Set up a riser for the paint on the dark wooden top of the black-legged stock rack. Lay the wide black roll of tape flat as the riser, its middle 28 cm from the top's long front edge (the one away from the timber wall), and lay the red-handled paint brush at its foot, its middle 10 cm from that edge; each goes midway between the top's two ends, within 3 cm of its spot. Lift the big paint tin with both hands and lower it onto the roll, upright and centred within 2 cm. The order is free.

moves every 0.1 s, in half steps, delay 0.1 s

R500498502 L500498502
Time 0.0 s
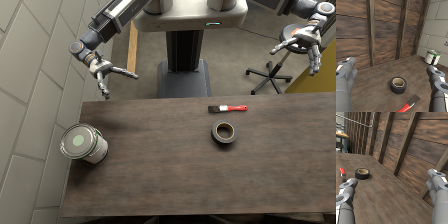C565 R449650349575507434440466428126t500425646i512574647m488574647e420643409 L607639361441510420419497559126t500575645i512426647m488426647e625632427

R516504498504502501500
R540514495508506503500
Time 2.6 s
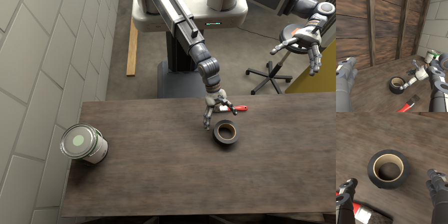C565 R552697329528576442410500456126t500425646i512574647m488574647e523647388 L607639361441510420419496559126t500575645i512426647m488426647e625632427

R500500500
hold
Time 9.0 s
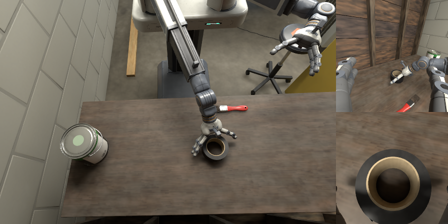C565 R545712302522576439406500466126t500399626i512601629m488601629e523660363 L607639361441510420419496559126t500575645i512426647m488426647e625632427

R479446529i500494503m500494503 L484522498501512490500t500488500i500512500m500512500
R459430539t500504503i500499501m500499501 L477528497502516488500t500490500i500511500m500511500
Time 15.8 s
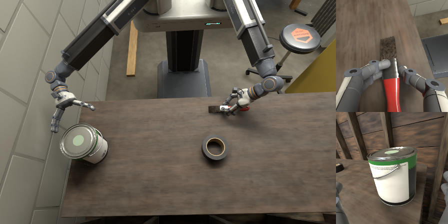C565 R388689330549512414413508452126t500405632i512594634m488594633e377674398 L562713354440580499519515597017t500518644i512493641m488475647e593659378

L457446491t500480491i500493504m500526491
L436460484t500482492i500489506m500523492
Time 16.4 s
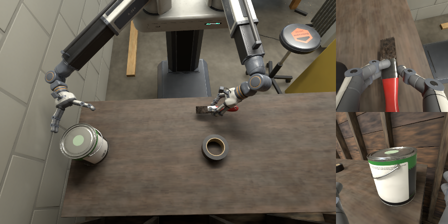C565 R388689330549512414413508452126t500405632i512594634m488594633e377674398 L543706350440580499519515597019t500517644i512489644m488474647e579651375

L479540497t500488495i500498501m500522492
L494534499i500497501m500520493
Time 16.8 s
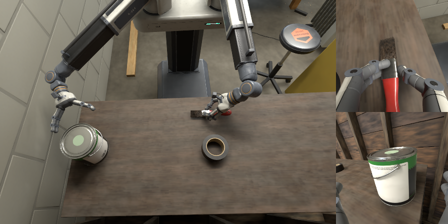C565 R388689330549512414413508452126t500405632i512594634m488594633e377674398 L539714348440580499519515597019t500517644i512488644m488474647e574658373

Li500495502m500522492
Lm500521493
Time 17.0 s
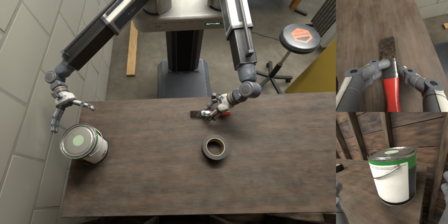C565 R388689330549512414413508452126t500405632i512594634m488594633e377674398 L539715348440580499519515597019t500518644i512489644m488475647e574659373

L502498502500502500500i500494503
hold
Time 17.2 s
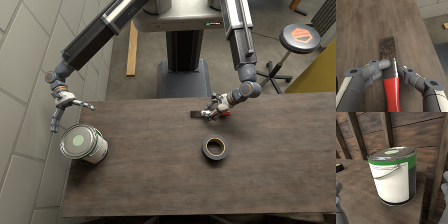C565 R388689330549512414413508452126t500405632i512594634m488594633e377674398 L539715348440580499519515597019t500518644i512489644m488475647e574659373

hold
Lt500492497i500495502m500516495
Lt500497499i500498501m500505499
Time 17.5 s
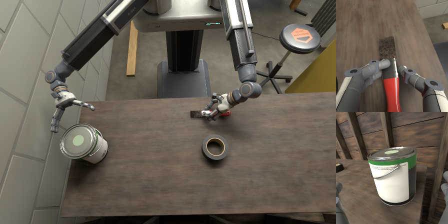C565 R388689330549512414413508452126t500405632i512594634m488594633e377674398 L539715348440580500520515597020t500518644i512489644m488475647e575659373

Lt500501500i500499500m500499500
Lt500502500i500498500m500498500
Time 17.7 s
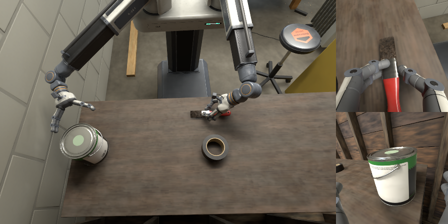C565 R388689330549512414413508452126t500405632i512594634m488594633e377674398 L539715348440580500520515597021t500519645i512488644m488475647e575659373

L500498502t500503500i500497500m500497500
Lt500504500i500495500m500496500
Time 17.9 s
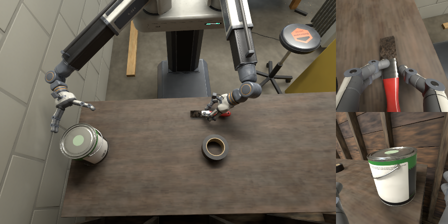C565 R388689330549512414413508452126t500405632i512594634m488594633e377674398 L539715348440580500520515597023t500520645i512487644m488473647e575659373

Lt500507500i500488501m500495499
Lt500507500i500488502m500498499
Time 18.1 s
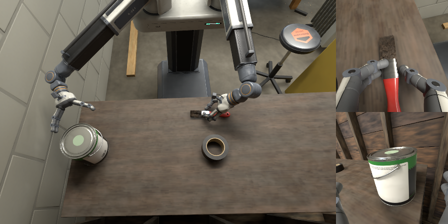C565 R388689330549512414413508452126t500405632i512594634m488594633e377674398 L539715349440580500520515597027t500522645i512485644m488471647e574659373

Lt500505501i500490502m500502500
Lm500503500
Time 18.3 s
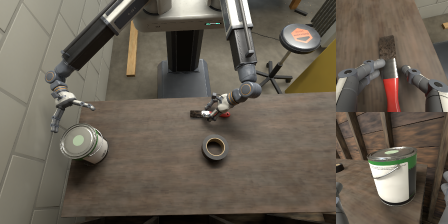C565 R388689330549512414413508452126t500405632i512594634m488594633e377674398 L539715349440580500520515597037t500527645i512477645m488469647e574659373

Lm500502500
hold
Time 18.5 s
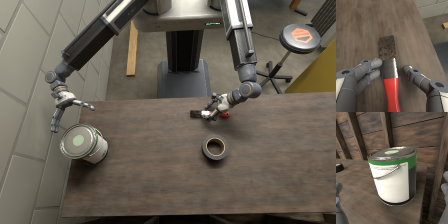C565 R388689330549512414413508452126t500405632i512594634m488594633e377674398 L539715349440580500520515597040t500529646i512473646m488471647e574659373

hold
R511500489500502500500t500505505i500495504m500495504
R519502473t500505505
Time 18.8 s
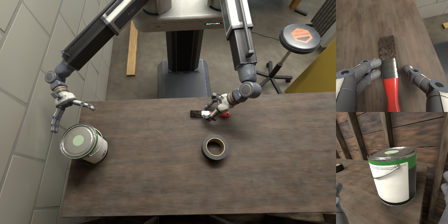C565 R388689330549512414413508452126t500405632i512594634m488594633e377674398 L539715349440580500520515597040t500529646i512472646m488471647e574659373

R527504460500504500500t500507505i500496503
R529506454500506500500t500505503i500495503m500495503
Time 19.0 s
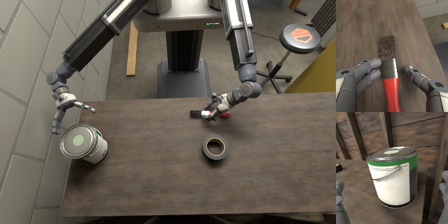C565 R390690327548512413412508452126t500408635i512591636m488591636e379675395 L539715349440580500520515597040t500529646i512472646m488471647e574659373

R529504454500506500500m500496503
R525504457500504500500
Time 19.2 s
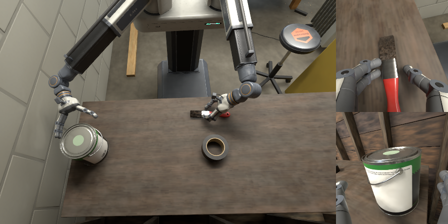C565 R392691322546512412411508454126t500412637i512589637m488589638e382675392 L539715349440580500520515597040t500529646i512472646m488471647e574659373

R522502463i500498501m500498501
R518502468
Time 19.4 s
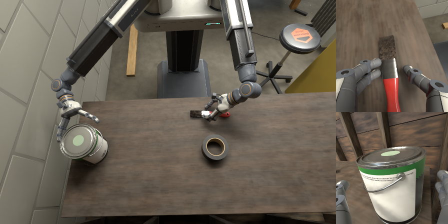C565 R395692317545512412411508456126t500413638i512587639m488587639e385676388 L539715349440580500520515597040t500529646i512472646m488471647e574659373

R515500474
R512500480
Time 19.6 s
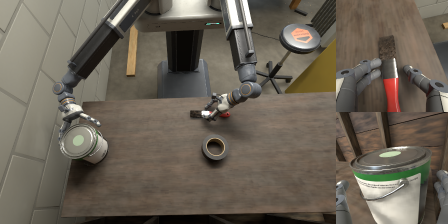C565 R397692313545512412411508456126t500413638i512586639m488585640e387677385 L539715349440580500520515597040t500529646i512472646m488471647e574659373

hold
R502496500
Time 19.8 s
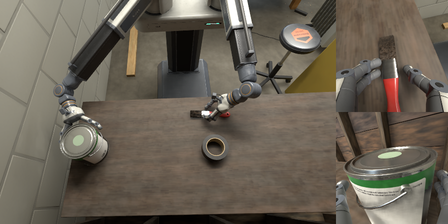C565 R398692311545512412411508456126t500413638i512586639m488585640e388677382 L539715349440580500520515597040t500529646i512472646m488471647e574659373

hold
hold
Rt500505503i500497502m500496502
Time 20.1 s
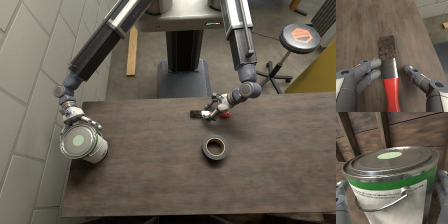C565 R398692310545512411411508456126t500413638i512586639m488585640e388677382 L539715349440580500520515597040t500529646i512472646m488471647e574659373

Rt500512507i500489507m500489507
Rt500512507
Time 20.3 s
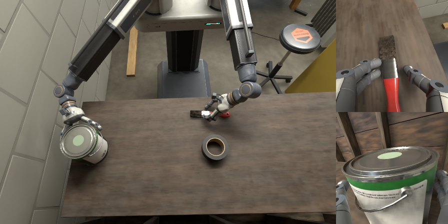C565 R398692310545512411411508456126t500415640i512584640m488583641e388677382 L539715349440580500520515597040t500529646i512472646m488471647e574659373

Rt500510504i500489505m500490505
Rt500502500i500499500m500498500
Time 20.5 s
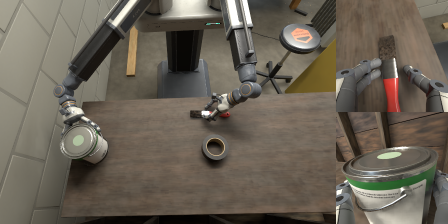C565 R398692311545512411411508456126t500422644i512579644m488580644e388677382 L539715349440580500520515597040t500529646i512472646m488471647e574659373

Rt500508503i500492503m500490504
Rt500522507i500482506m500480507
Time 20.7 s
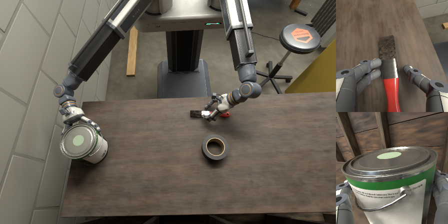C565 R398692310545512411411508456126t500422643i512579644m488580643e388677382 L539715349440580500520515597040t500529646i512472646m488471647e574659373

Rt500532508i500473508m500472508
Ri500475507
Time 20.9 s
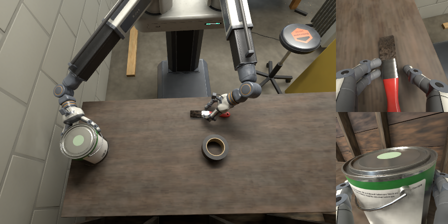C565 R398692311545512411411508456126t500423644i512577645m488578644e388677382 L539715349440580500520515597040t500529646i512472646m488471647e574659373

Rt500534508i500473508m500471508
Ri500473507
hold
Rt500534507i500474507m500472507
L502494500t500504500i500495501m500497500
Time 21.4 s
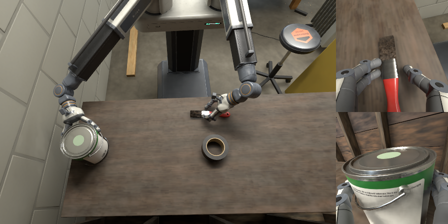C565 R398692311545512411411508456126t500423644i512576645m488577645e388677382 L539715349440580500520515597040t500529646i512472646m488471647e574659373

R512496499 L510474501t500512500i500487501m500488500
R520496500 L518450500t500520500i500480500m500480500
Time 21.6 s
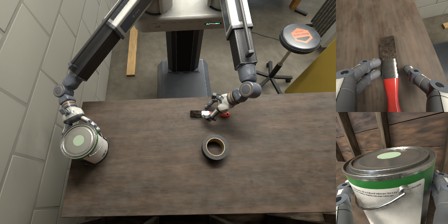C565 R398692311545512411411508456126t500423644i512576645m488577645e388677383 L539714348440580500520515597044t500531646i512470647m488470647e574659372

R532498498500500500500 L513428492499496506500t500525500i500475500m500475500
R544498497i500471507m500470508 L500418486500494514500i500482499
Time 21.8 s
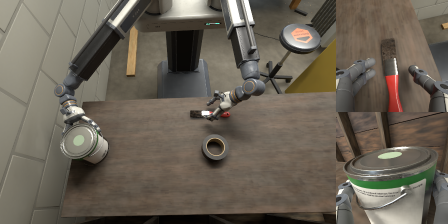C565 R399692311544512411410508457126t500425645i512578644m488579644e389677383 L541708348440580499520515597070t500544646i512457647m488457647e576655373

R556496497 L477424479500490520500
R566498498 L454436471501488524500
